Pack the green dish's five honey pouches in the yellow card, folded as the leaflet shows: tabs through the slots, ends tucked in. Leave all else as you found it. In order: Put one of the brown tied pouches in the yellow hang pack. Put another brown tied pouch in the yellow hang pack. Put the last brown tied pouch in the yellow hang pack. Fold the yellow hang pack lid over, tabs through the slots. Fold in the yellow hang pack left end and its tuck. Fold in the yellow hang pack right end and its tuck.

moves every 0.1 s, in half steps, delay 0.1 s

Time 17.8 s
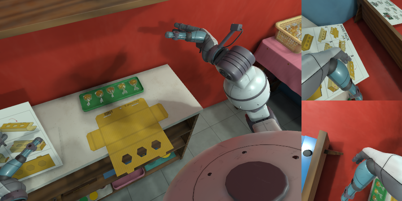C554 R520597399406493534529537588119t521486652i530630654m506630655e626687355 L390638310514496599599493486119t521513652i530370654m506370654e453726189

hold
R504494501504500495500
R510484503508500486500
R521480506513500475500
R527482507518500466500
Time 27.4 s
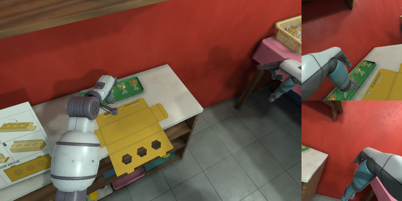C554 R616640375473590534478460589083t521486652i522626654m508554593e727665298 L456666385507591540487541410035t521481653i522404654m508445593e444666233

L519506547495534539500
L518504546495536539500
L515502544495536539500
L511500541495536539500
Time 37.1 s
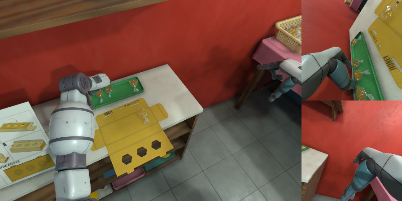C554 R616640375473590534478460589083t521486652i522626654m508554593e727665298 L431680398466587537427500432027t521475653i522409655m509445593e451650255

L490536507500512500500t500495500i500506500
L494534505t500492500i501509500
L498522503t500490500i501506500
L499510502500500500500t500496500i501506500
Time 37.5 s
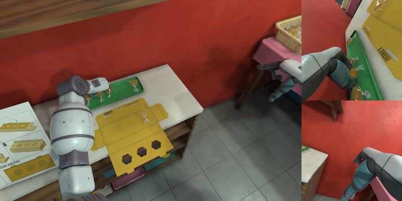C554 R616640375473590534478460589083t521486652i522626654m508554593e727665298 L429686399468587539423501436018t521469653i523416655m509445593e453651258

Lt501496500
Lt501499499
Lt501496499i501506498m500500498
Lt501496499m500501496
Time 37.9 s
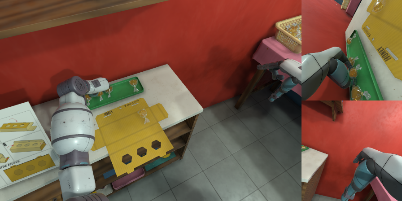C554 R616640375473590534478460589083t521486652i522626654m508554593e727665298 L430686400469586539423501436015t521467653i523418655m509445592e453651258

Li501505499
Lm500500496
Lm500500497
L501496496
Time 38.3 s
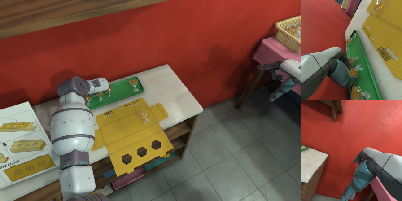C554 R616640375473590534478460589083t521486652i522626654m508554593e727665298 L430686400468586539423501436012t521465653i523420655m509446587e453651258

L506468492m500500499
L516444485m500500499
L538438473500502500500e473488469
L557454458
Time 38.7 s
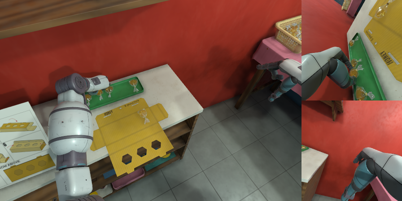C554 R616640375473590534478460589083t521486652i522626654m508554593e727665298 L432679397468586539423501436011t521465653i524421655m509446586e452650256

L575474444
L589490435498502499500
L600500428498504499500
L604500426e474526438
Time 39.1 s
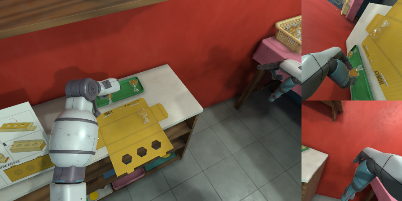C554 R616640375473590534478460589083t521486652i522626654m508554593e727665298 L451674384468586539422500437011t521465653i524421655m509446586e444655241

L605502424e477520440
L604502426500504497500
L599506429
L584516438498504499500
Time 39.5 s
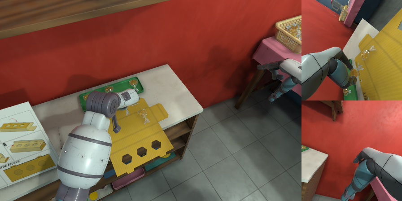C554 R616640375473590534478460589083t521486652i522626654m508554593e727665298 L470674371469586540421500439011t521465653i524421655m509446586e441658232

L561528456
L537540475
L516552489t500501500i499499500m500500502
L505550496t500504501i499494500m500501504
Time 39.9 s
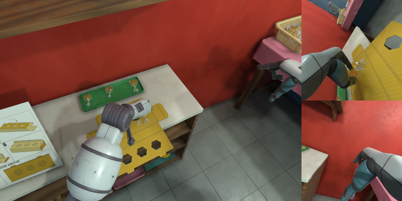C554 R616640375473590534478460589083t521486652i522626654m508554593e727665298 L481680363470586540420500440011t521465653i524421655m509446586e440663226

L501532498t500506501i499492500m500501505
L500512500i499493500
Lt500503500i499494500m500499503
Lt500501500i499495501
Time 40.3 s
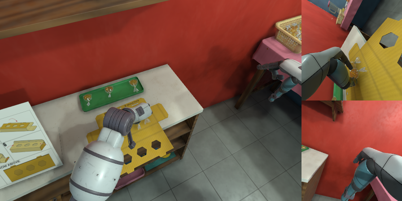C554 R616640375473590534478460589083t521486652i522626654m508554593e727665298 L481685362470586540420500440019t521471654i523415654m509447591e441666224

Li499495501
hold
hold
hold
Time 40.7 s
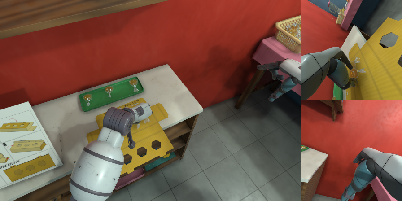C554 R616640375473590534478460589083t521486652i522626654m508554593e727665298 L481685362470586540420501440022t521472654i522413655m509446592e441666224

L493476510
L480448523500502500500t500501500i499496500e493466525
L462440544500506500500t500504500i499493500
L446454562500508500500t500508500i499493500
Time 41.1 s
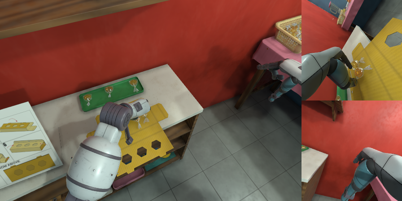C554 R616640375473590534478460589083t521486652i522626654m508554593e727665298 L479678365471586541420501440024t521472654i522409655m509446593e440663227

L428472581500510500500
L416484594500510500500t500505500i500498500
L410490600500510500500
L410492600500510500500
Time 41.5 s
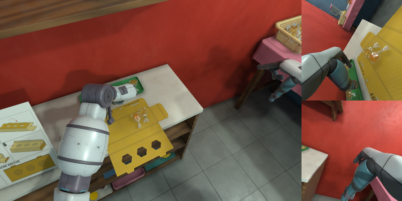C554 R616640375473590534478460589083t521486652i522626654m508554593e727665298 L463673382474587542415501447034t521480654i521404655m509446593e443657240

L414492593500510503500
L422492586502510504500
L443494565
L471498531502502501500
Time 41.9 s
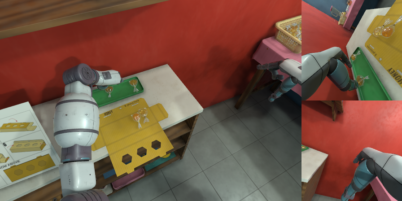C554 R616640375473590534478460589083t521486652i522626654m508554593e727664298 L445671402478587544411501454035t521480654i521404655m509446593e456645263

L491498508
L498498499
hold
L496514502e497498500
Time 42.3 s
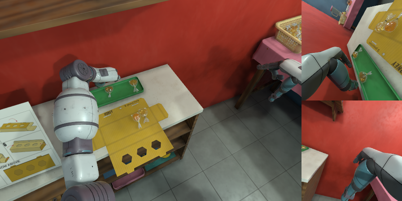C554 R616640375473590534478460589083t521486652i522626654m508554593e727665298 L444671403478587545411501454035t521480654i521404655m509446593e456644264

L491538508
L486554512
L488558513
L489550512t500495500i500505500
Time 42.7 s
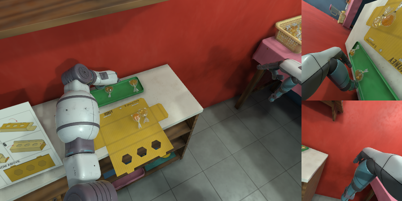C554 R616640375473590534478460589083t521486652i522626654m508554593e727665298 L442679405478587544411501454035t521480654i521404655m509446593e458645265

L496542509t501491500i501508500
L498526506t500489500i501510500
L499512502t500488500i501511500
Lt501494500i501507500
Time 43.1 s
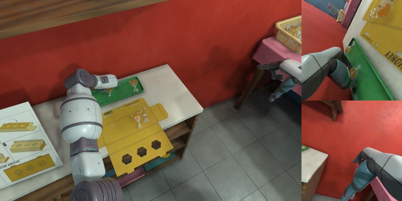C554 R616640375473590534478460589083t521486652i522626654m508554593e727665298 L441686407478587545411501454020t521470654i522412655m509446592e461647268

Lt501495499i501508499
Lt501498499i501506499
Lt501496499i501508499m500500498
Lm500500496
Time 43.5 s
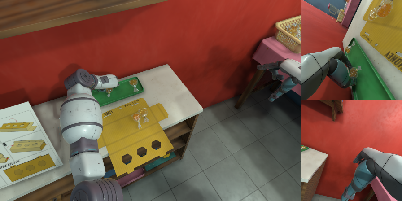C554 R616640375473590534478460589083t521486652i522626654m508554593e727665298 L441686407478587545411501454016t521467653i522415655m509446592e461647268

hold
L497504500i501505499m500500496
L498500499t500497500m500500497
L502478494
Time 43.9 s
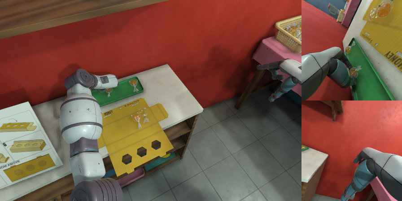C554 R616640375473590534478460589083t521486652i522626654m508554593e727665298 L441686406478587545411501454012t521465653i523419655m509446587e461647268

L508450486499498502500i500504499m500500499
L517438470t500497499m500500499
L529448452500496500500e451508443
L541470433500494500500t500497499
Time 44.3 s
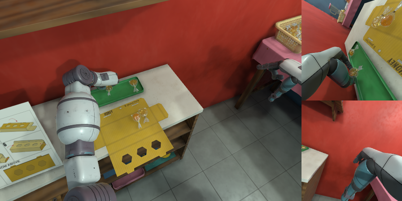C554 R616640375473590534478460589083t521486652i522626654m508554593e727665298 L445676401476586544412500452010t521464653i523421655m509446586e454648260

L551484416500492500500
L561496403500492497500
L563500397500490497500
L565502394500490497500e456526402
